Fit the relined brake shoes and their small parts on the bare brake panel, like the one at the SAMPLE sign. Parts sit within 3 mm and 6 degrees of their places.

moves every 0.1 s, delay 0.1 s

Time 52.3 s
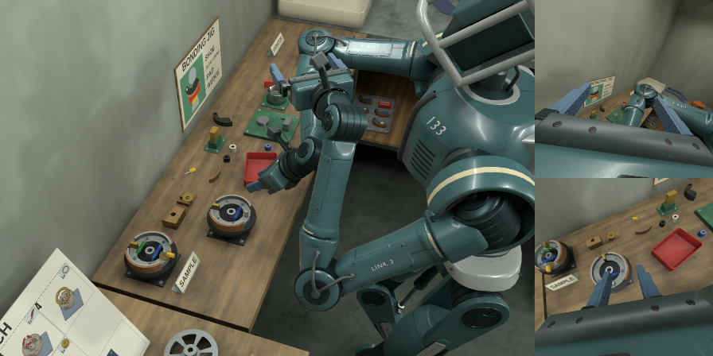C544 R496731483440572535551500586043e533673536 L521647483471507596596498529110e529710396

hold
hold
R507504512
R515507525
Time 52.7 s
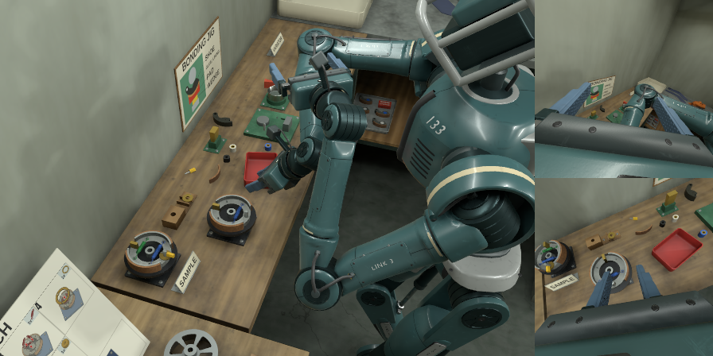C544 R496731483440572535550500586043e533673537 L521647483471507596596498529110e529710396

R522511538
R526513544
R528514547
R529514547500500499500e527500544
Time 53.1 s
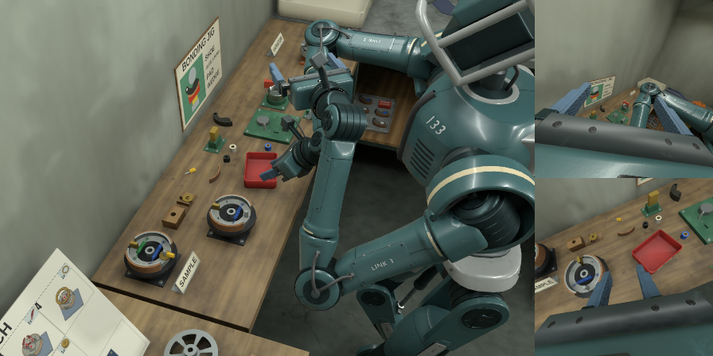C544 R506736499440572535550500586043e538674550 L521647483471507596596498529110e529710396

R529514546498499497500e533496545
R529515546497498494500e541495547
R529516546496496491500e551493549
R530516545494495488500e562492548
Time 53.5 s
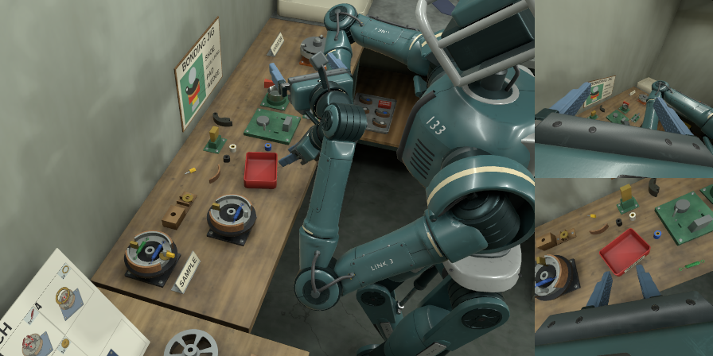C544 R518742519443576531548500588043e552674569 L521647483471507596596498529110e529710396

R531516545493494487500e571490544
R531516544493494487500e577493537
R530515543494494488500e578499526
R529514542495495488500e575504516
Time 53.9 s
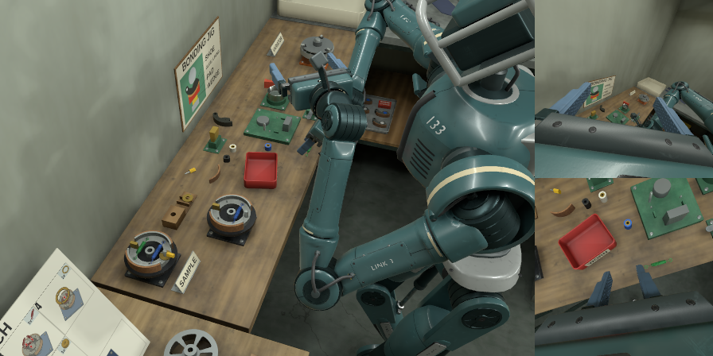C544 R530749538456588519540500592043e581670588 L521647484471507596596498529110e529710396

R524512536496496490500
R517508526497497492500
R509504514
R503502506500499498500
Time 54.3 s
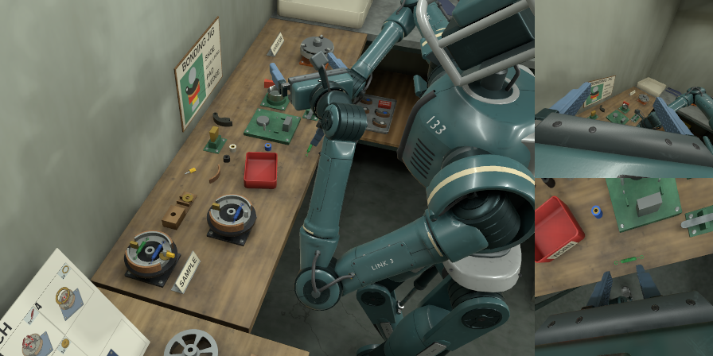C544 R539753551467594512535500594043e606671592 L521647484471507596596498529110e529710396

R501501502
hold
R500500500
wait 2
R495508503
